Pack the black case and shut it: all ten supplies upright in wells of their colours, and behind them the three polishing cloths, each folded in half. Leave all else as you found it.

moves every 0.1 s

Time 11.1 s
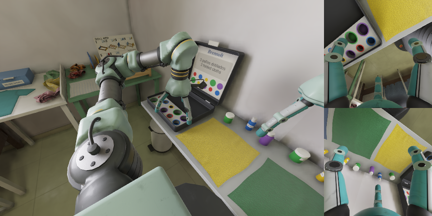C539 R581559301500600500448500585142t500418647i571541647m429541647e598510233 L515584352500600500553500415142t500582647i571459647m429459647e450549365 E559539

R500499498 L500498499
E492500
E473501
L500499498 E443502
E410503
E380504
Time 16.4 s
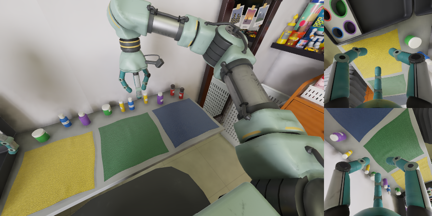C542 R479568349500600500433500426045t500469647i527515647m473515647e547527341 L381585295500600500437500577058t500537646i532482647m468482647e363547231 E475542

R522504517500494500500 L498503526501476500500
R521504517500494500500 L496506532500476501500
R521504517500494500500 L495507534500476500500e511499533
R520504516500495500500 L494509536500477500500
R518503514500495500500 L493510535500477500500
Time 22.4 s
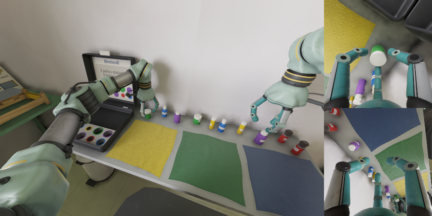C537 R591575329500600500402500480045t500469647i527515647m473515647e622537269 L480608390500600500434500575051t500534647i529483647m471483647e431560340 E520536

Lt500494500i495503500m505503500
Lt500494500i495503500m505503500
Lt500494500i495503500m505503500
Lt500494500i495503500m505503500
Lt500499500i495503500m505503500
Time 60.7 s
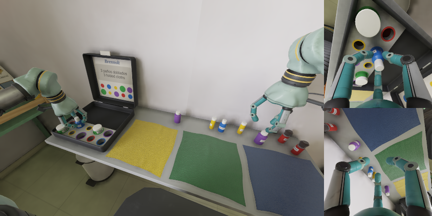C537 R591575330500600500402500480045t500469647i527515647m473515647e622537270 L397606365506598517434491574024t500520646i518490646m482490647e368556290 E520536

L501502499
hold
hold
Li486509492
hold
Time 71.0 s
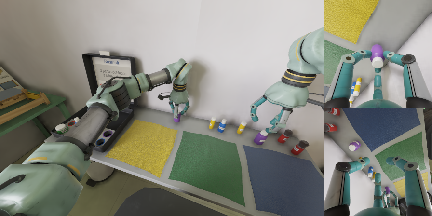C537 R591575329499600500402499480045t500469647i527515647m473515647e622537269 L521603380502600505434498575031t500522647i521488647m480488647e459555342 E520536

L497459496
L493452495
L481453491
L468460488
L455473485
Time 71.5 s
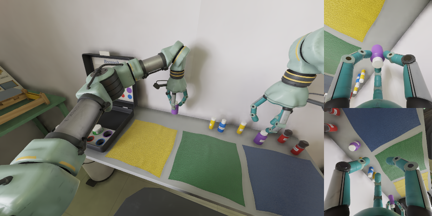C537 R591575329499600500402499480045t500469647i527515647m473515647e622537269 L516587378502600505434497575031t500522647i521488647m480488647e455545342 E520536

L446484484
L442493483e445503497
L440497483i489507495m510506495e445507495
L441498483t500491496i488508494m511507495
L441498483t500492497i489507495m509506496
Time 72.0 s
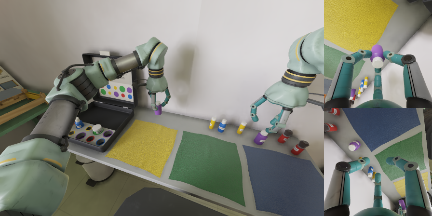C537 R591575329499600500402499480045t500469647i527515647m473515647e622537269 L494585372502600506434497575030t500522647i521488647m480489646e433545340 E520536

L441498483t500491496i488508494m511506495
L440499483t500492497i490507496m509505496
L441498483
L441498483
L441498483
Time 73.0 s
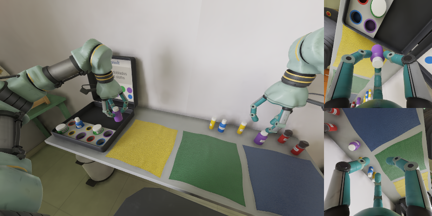C537 R591575329500600500402500480045t500469647i527515647m473515647e622537270 L448585360502600505434498575030t500522647i521488647m480488646e392547321 E520536

L442498483
L442498483
L441498483
L442498482
L442498482
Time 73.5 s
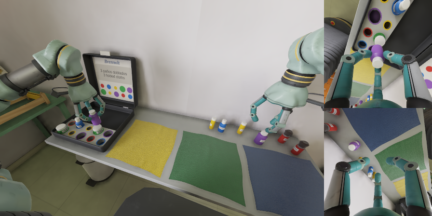C537 R591575330500600500402500480045t500469647i527515647m473515647e622537270 L425585354503600505434498575030t500522647i521488647m480488646e378549305 E520536

L443500483
L448508485
L455519487
L470528490
L484531494
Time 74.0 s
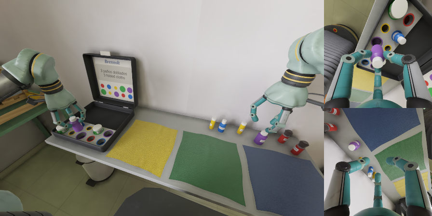C537 R591575330500600500402500480045t500469647i527515647m473515647e622538270 L407591349503600505434498575030t500522647i521488647m480488646e369554291 E520536

L494527496
L499519498
L500510498
hold
hold
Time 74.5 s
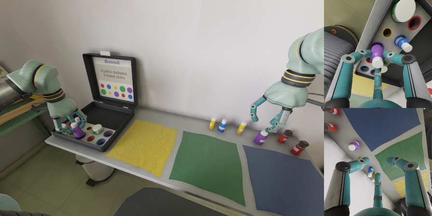C537 R591575330500600500402500480045t500469647i527515647m473515647e622538270 L406598349502600505434498575030t500522647i521488647m480488646e368556288 E520536

hold
hold
Li489506495m508506496
L501498499
L502498499
hold
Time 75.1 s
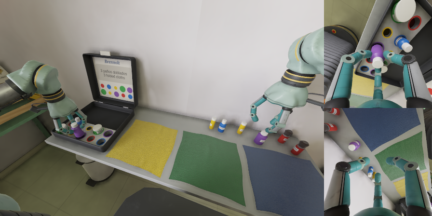C537 R591575330500600500402500480045t500469647i527515647m473515647e622538270 L406598349502600505434498575030t500522647i521488647m480489646e368556288 E520536

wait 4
L500499499
L500501500
L500502500
L501504500
L501505500
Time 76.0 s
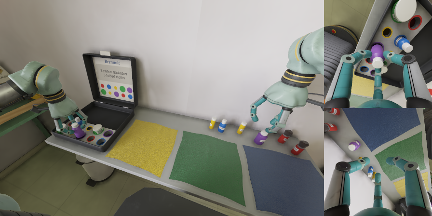C537 R591575330500600500402500480045t500469647i527515647m473515647e622538270 L406599349502600505434498575030t500522647i521488647m480489646e368556289 E520536

L501507500
L501507499
L500508499
L500507498
L500507498i490507495m509504496
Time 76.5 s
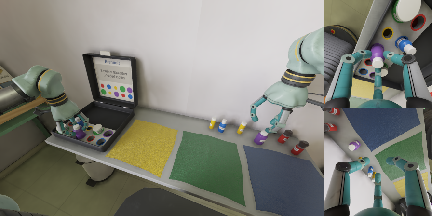C537 R591575330500600500402500480045t500469647i527515647m473515647e622538270 L406602349502600505434498575030t500522647i521488647m480489646e367556288 E520536

L501507499
L501506499
L501505499
L501503499
L500502498
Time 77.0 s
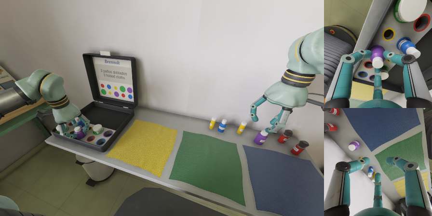C537 R591575330500600500402500480045t500469647i527515647m473515647e622538270 L406605349502600505434498575030t500522647i521488646m480488646e367556288 E520536

hold
hold
hold
Lt500494498i492505497m506504498
Lt500498499i497502499m502501499
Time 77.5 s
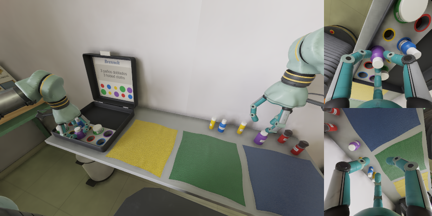C537 R591575330500600500402500480045t500469647i527515647m473515647e622538270 L406605349502600505434498575031t500523647i521488646m480488646e367556288 E520536

Lt500501500i501500500m499500500
Lt500502500i502499500m498499500
Lt500503500i503498500m498498500
Lt500504500i504498500m497498500
L501498499t500506500m496497500
Lt500504500m497498500
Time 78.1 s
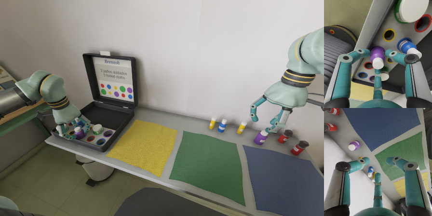C537 R591575330500600500402500480045t500469647i527515647m473515647e622538270 L406606349502600505434498575042t500529647i525485647m475485646e367556287 E520536

hold
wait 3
L500495499
R501499498 L501490499
R502499498e499498501 L501480499
R503499498e500497499 L501470499
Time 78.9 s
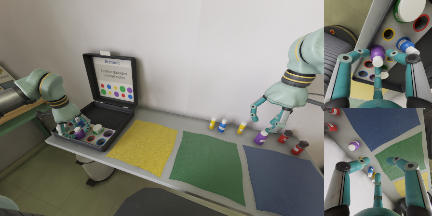C537 R591575330500600500402500480045t500469647i527515647m473515647e622537270 L406603349502600505434498575044t500530647i526485647m474485646e367556288 E520536

R504499498e500495498 L502459499
R505499497e501498498 L506452500
R505499497 L520454501
R506499496 L536463502501499500500
R507500496 L549476503
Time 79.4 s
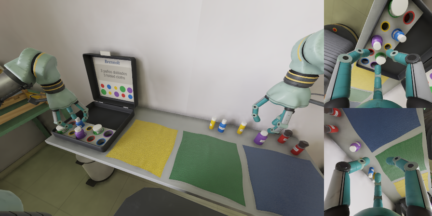C537 R593575329500600500402500481045t500469647i527515647m473515647e623536269 L411588350502600505434497575044t500530647i526485647m474485646e370553294 E520536

R508500496 L557487504
R509500496 L560494504500499499500
R510500495 L561498504e527489537
R511500495 L562499503501499498500e529491537
R512500494 L562499503
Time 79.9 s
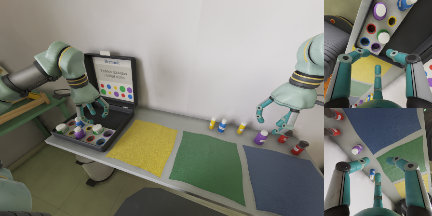C537 R596575328500600500402500480045t500469647i527515647m473515647e625537267 L433585352503600506433497574044t500530647i526485647m474485646e379549307 E520536

R513499494 L562498504
R513500494 L562499504501500498500
R514500494500499499500 L562499504
R515500494 L562499504501499498500
R516500493 L562499504
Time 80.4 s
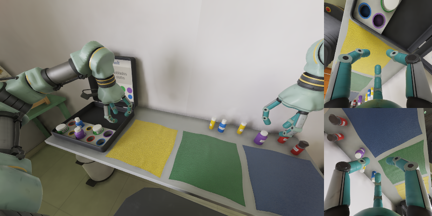C537 R601576326500600500402500480045t500469647i527515647m473515647e627538264 L457585354504600507432497573044t500530647i526485647m474485646e394548322 E520536

R516500493 L562499504501499499500
R516500493 L562499504501499499500
R516500493 L561499504
R516500493 L561499504502499498500
R516500493 L561499504
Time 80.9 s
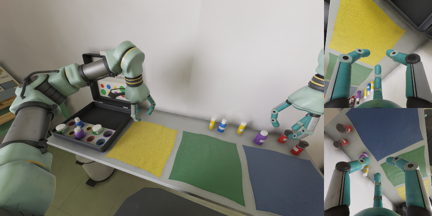C537 R607576324500600500402500480045t500469647i527515647m473515647e629539260 L481585356505600508431497572044t500530647i526485647m474485646e413547334 E520536

R516500493 L561499504
R515500493 L561499504501500498500
R514500494 L561499504
R514500494e503499494 L561499504501499498500
R513499494 L561499504
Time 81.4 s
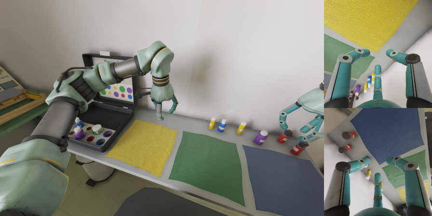C537 R613577322500600500402500480045t500469647i527515647m473515647e631540257 L505585358507599509431498572044t500530647i526485647m474485646e434546340 E520536

R512499494 L561499504
R511499495 L561499504502500499500
R510499496 L561499504502499498500
R509499496 L561499504
R508499496 L560500505502499498500
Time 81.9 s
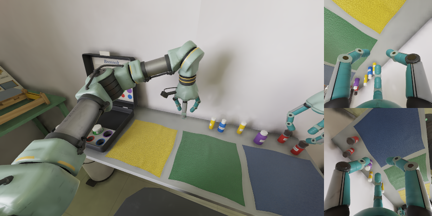C537 R618577320500600500402500480045t500469647i527515647m473515647e632539254 L529585360508599511430498571044t500530647i526485647m474485646e457545342 E520536

R507499496 L559502506502499498500
R506499497 L559506507
R504499497 L557510508
R503499497 L554514509501500499500
R503499498 L546516510
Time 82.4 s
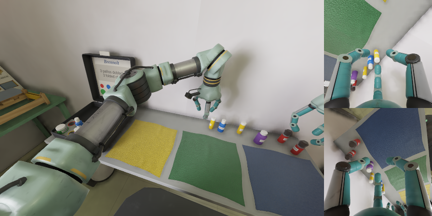C537 R620577319500600500402500480045t500469647i527515647m473515647e633540253 L552588363509599512429498570044t500530647i526485647m474485646e480545337 E520536

R502499498 L537516509502500498500
L526513507
R500498498 L517509505
hold
hold
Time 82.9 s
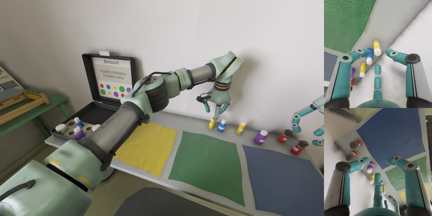C537 R621577319500600500402500480045t500469647i527515647m473515647e633540252 L563593366511599513429498570044t500530647i526485647m474485646e493548332 E520536

hold
L499499499
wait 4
R498498500
R497498500 L497499499
hold
hold
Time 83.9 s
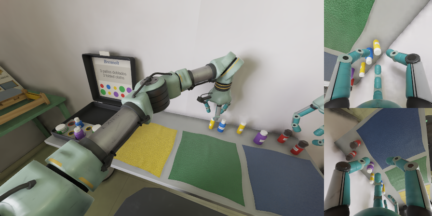C537 R621577319500600500402500480045t500469647i527515647m473515647e633540253 L564594366511598514429498570044t500530647i526485647m474485646e493548332 E520536

hold
hold
L498500499t500496500i497502500m503502500
L498502499t500496499i496502499m503502499
L499505499t500493497i492505497m508505497
L499509499t500499500i499501500m501501500
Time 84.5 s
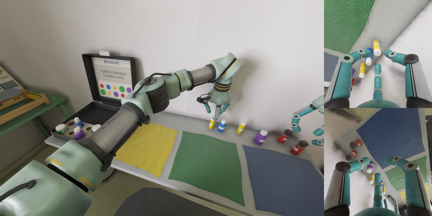C537 R621577319500600500402500480045t500469647i527515647m473515647e633540253 L564595367511598513429498570035t500526646i522487646m478487645e492548332 E520536

L500513500500501500500t500496499i496502499m504503499
L500516500t500501502i502498502m498499502
L501516500t500498499i497502499m503502499
L500514500t500502501i502499501m498499501
L500510500
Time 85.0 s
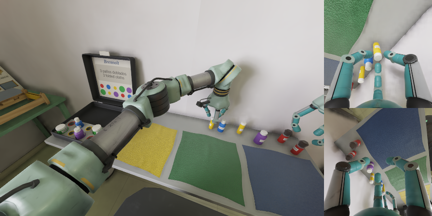C537 R621577319500600500402500480045t500469647i527515647m473515647e633540253 L564600367511599513430498571031t500524646i520489646m480489645e493552332 E520536

L499507500
hold
L499501499
hold
hold
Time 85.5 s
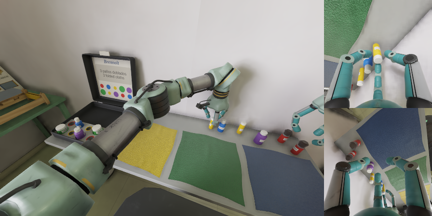C537 R621577319500600500402500480045t500469647i527515647m473515647e633540253 L565603367511599513430498571035t500526647i522487646m478487646e493553332 E520536

hold
Lt500496500i497502500m503502500
Lt500495500i496502500m504502500
Lt500495500i496502500
Lt500495500i496502500m504502500
Lt500495500i496502500m504502500
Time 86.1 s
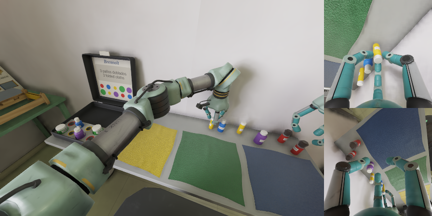C537 R621577319500600500402500480045t500469647i527515647m473515647e633540253 L565603367511599513430498571023t500519647i517490647m482490646e493553332 E520536

Lt500495500i496502500m504502500
Lt500495500i496502500m504502500
Lt500499500i499501500m501500500
Lt500496498i494504497m506504497
Lt500492496i489507494m511507494
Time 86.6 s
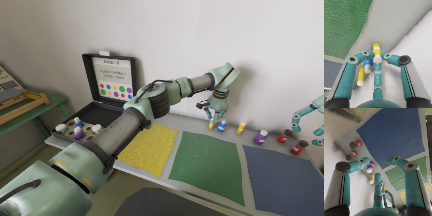C537 R621577319500600500402500480045t500469647i527515647m473515647e633540253 L565603367511599513430498571018t500516647i515491647m485491647e493553332 E520536

Lt500489494i486508492m514508492
hold
Lm512507493
Lm512508493
hold
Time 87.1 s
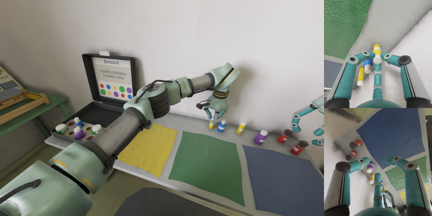C537 R621577319500600500402500480045t500469647i527515647m473515647e633540253 L565603367511599513430498571016t500515646i514492646m486491646e493553332 E520536

hold
L498495498
L497490498
L496480497
L494471496
L492460495
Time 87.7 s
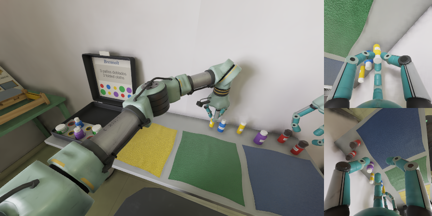C537 R621577319500600500402500480045t500469647i527515647m473515647e633540253 L564598367511599513430498571016t500515646i514492646m485491646e493551332 E520536

L489452495
L479451495e486475503
L469456495500501500500
L456469495500503500500
L447482496500506500500
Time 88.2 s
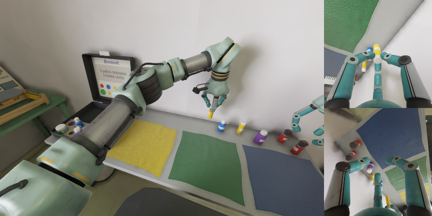C537 R621577319500600500402500480045t500469647i527515647m473515647e633539253 L556582365511598514430498572016t500515646i514492646m485491646e485541335 E520536

L441492497499507500500
L438498497499508500500
L437499497499507500500
L437500497500507500500
R499498499 L438499497500507500500
